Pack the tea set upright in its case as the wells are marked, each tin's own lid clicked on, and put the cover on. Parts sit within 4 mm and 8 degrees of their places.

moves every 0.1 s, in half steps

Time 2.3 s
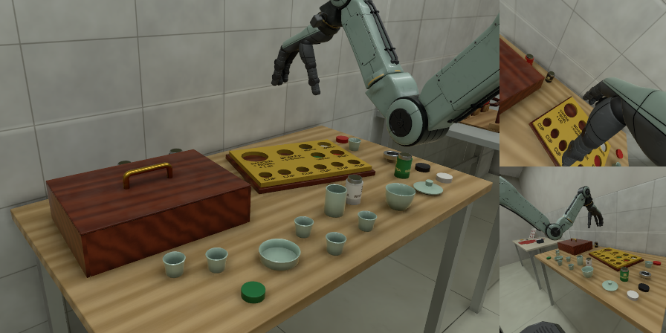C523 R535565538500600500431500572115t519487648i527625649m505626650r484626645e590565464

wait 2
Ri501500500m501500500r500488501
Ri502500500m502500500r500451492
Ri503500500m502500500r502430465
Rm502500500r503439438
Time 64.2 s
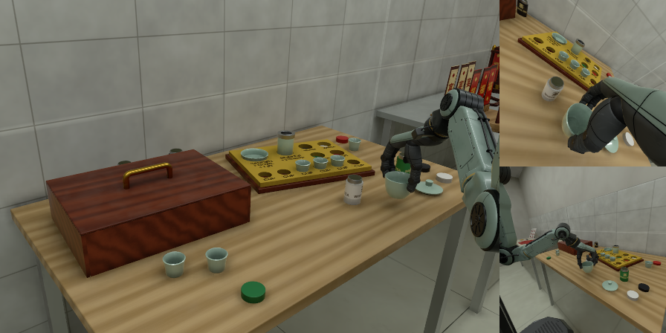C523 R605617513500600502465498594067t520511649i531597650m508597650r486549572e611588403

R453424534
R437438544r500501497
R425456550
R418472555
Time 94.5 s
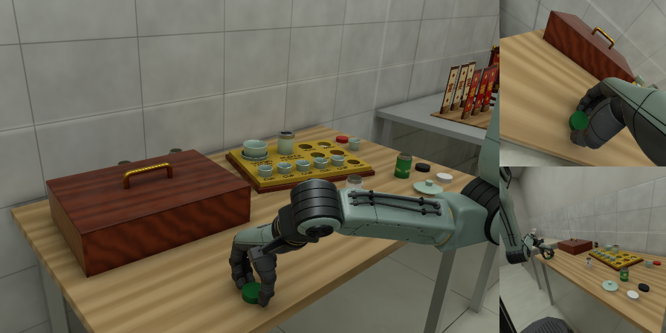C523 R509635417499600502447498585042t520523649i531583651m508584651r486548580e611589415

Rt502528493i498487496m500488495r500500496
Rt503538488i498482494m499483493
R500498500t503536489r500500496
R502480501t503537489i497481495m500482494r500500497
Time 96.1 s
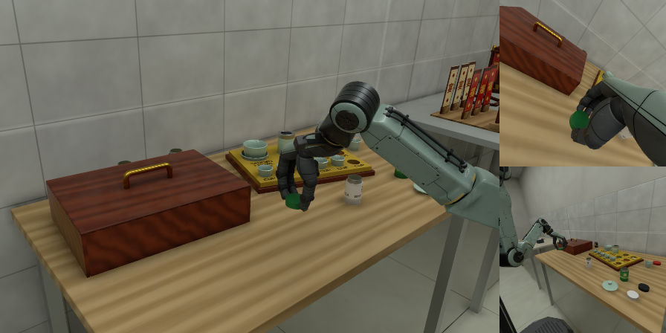C523 R532607461499600501458499591038t519526648i531582650m508583650r486551568e623588413

R550496588503510500500
R551498587503510500500
R554498586503510500500
R555496585503508500500
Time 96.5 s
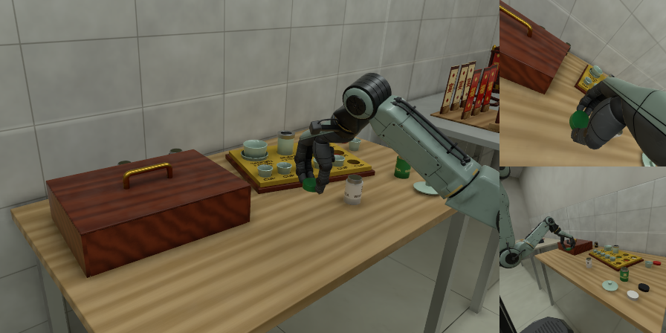C523 R544606480499600502464498593038t519526648i531582650m508583650r486551568e623588409

R557496586501508498500
R560498586501510498500
R562498585503510500500
R567496583503510500500
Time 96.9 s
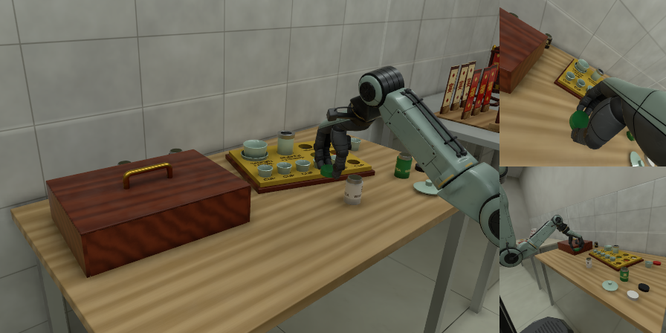C523 R557605498499600502470498595038t519526648i531582650m508583650r486551568e618589409

R568496582501510498500
R569496580501510498500
R572496580501510498500
R573498578501510498500
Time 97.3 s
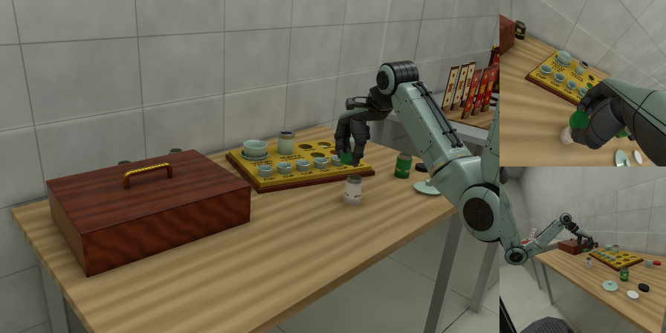C523 R573604516499600502477498597038t519526648i531582650m508583650r486551568e613589415

R576496575501510498500
R577496574501510498500
R578496572501510498500
R579496571501510498500
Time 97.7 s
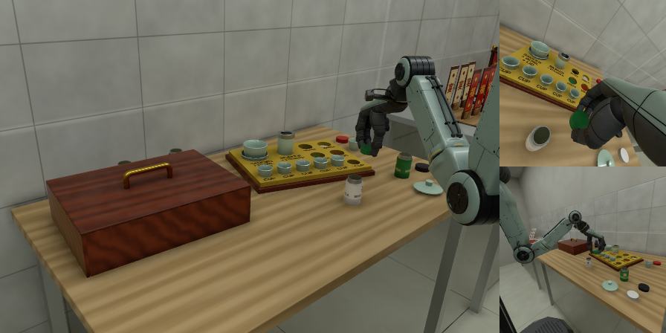C523 R590604532499600502484498599038t519526648i531582650m508583650r486551568e611589426

R581496569503510500500
R581498569503510500500
R581500569501510498500
R579504568501508498500t505537488
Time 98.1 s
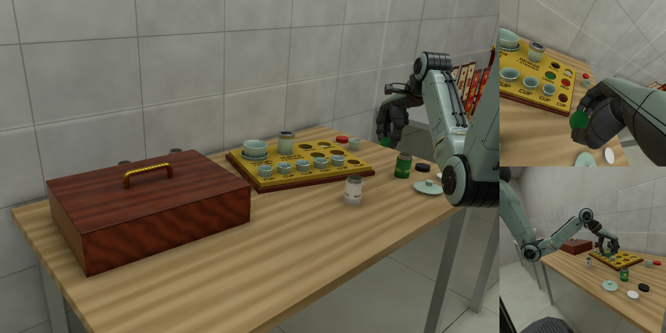C523 R608603547499600502491498600038t519526648i531582650m508583650r486551568e613586438

R579510568501506498500
R576524565
R571536562501504498500
R549544544
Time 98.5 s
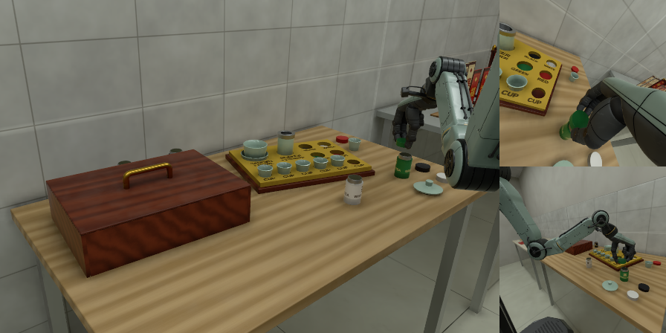C523 R624610561500600502494498600038t520526648i531582650m508583650r486551568e618583450

R524544521
R507532508
R499514502
hold
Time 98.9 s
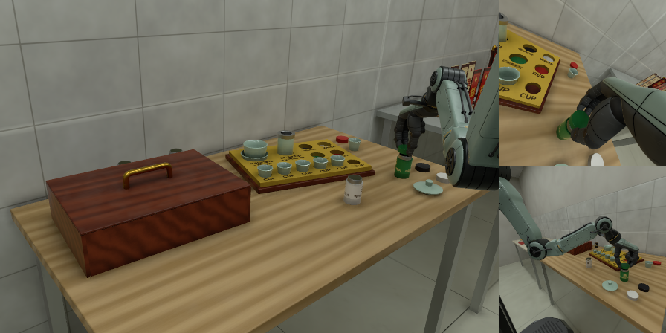C523 R626615563500600502494498600038t521526648i531582650m508583650r486551568e619583451

hold
hold
R500504497500500503500
R501508496
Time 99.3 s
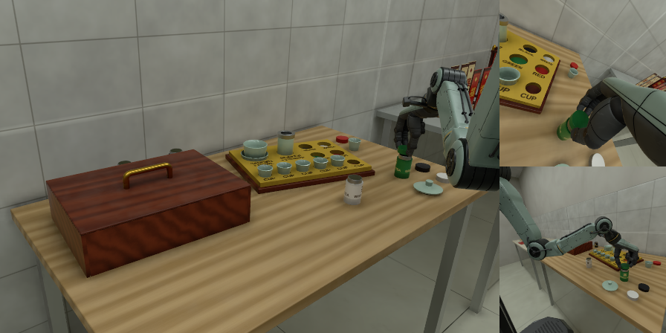C523 R626616563499600503494497600038t521526648i531582650m508583650r486551568e619583450

R501514498
R500518500
R498520499
R498520499
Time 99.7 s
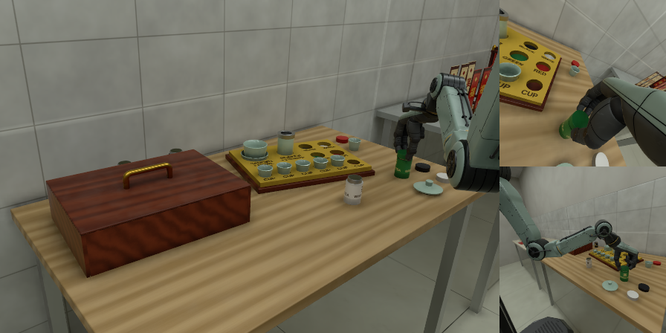C523 R626620563499600502494497600038t521526648i531582650m508583650r486551568e618583449

R500520500
R501524498
R500532500
R500536500t503536488
